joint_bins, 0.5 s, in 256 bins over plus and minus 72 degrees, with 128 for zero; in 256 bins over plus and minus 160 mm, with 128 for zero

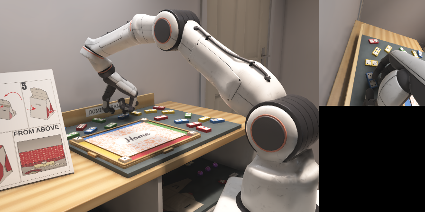R joints 24 51 54 -59 92 92, 695 -409 35, 24 -2 -97, -65 -75 -14, 17, tips 24 40 155, 25 94 156, 9 62 105, -14 57 94, -30 55 84. Torso joints 449. Base. Camera 50 648 372, 39 -89 -24, -92 -40 -2

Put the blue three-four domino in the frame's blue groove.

128 129 129 129 126 130 31 128 128 128 128 128 128 128 128 128 128 128 128 128 128 128 128 128 128 128
